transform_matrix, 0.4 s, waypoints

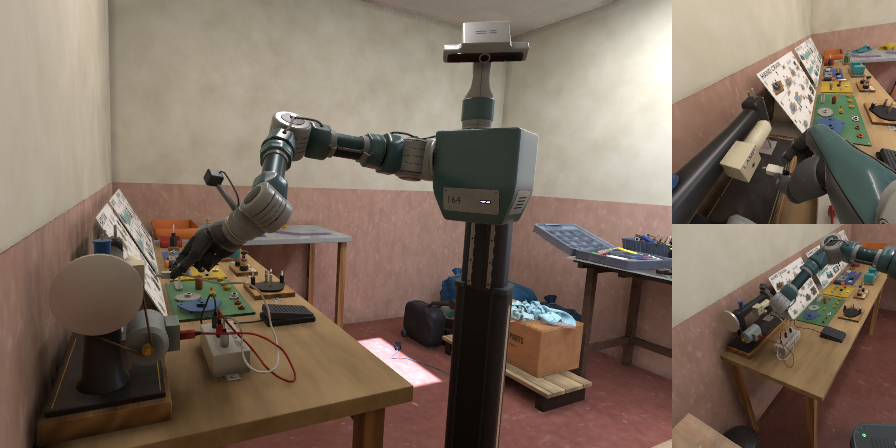R 655 -330 1008, 63 -29 -72, -42 -91 0, 2, tips 15 35 124, 16 58 125, 7 45 63, -10 43 56, -22 41 51. Base. Camera 1064 392 1203, -77 -63 -12, -64 77 4
matrix: 0.659 -0.416 0.627 0.655 -0.302 -0.909 -0.286 -0.330 0.689 -0.001 -0.725 1.008; gripper: 0.002; thumb: 0.015 0.035 0.124; index: 0.016 0.058 0.125; middle: 0.007 0.045 0.063; ring: -0.010 0.043 0.056; little: -0.022 0.041 0.051
base: 0.000 0.000 0.000

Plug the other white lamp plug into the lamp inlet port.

matrix: 0.679 -0.451 0.579 0.672 -0.349 -0.893 -0.286 -0.338 0.645 -0.008 -0.764 1.008; gripper: 0.000; thumb: 0.016 0.046 0.120; index: 0.018 0.046 0.121; little: -0.021 0.041 0.051
base: -0.001 -0.001 -0.001
